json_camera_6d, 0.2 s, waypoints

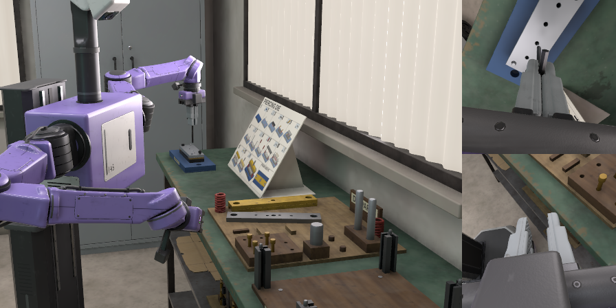R -89 166 1385, 22 28 94, 97 6 -24, 22. L -150 -125 2323, 0 97 25, 78 -16 60, 5. Base. Camera 1404, 0 -97 -25
{"right": {"position": [-0.089, 0.166, 1.385], "rotation": [0.120, -0.960, 0.254, 0.968, 0.057, -0.243], "gripper": 0.022}, "left": {"position": [-0.150, -0.125, 2.323], "rotation": [-0.622, -0.194, 0.759, 0.783, -0.158, 0.602], "gripper": 0.005}, "base": [0.000, 0.000, 0.000]}

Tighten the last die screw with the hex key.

{"right": {"position": [-0.089, 0.167, 1.385], "rotation": [0.120, -0.960, 0.254, 0.968, 0.057, -0.243], "gripper": 0.022}, "left": {"position": [-0.139, -0.120, 2.305], "rotation": [-0.930, -0.089, 0.356, 0.367, -0.233, 0.900], "gripper": 0.000}, "base": [0.000, 0.000, 0.000]}
